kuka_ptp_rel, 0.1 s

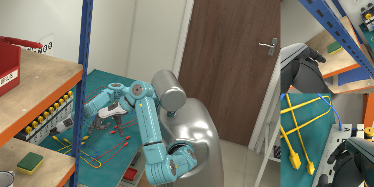R joints 100 36 -82 102 33 -69 12, 701 -162 819, 49 -47 -73, 69 72 0, 16, tips 17 26 106, 17 69 108, 6 43 74. L joints 149 55 -66 99 95 -115 45, 475 299 1151, 0 0 -100, -100 0 0, 72, tips 15 12 123, 16 -105 124, 6 -44 74. Torso joints 105. Base. Camera 555 1476 1938, -14 -88 -46, -99 8 14

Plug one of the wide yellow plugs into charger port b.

R: PTP_REL {A1 -0.82, A2 -0.10, A3 -0.25, A4 -0.30, A5 -0.95, A6 0.54, A7 0.37}
R: GRIP(15.7)
L: GRIP(72.0)
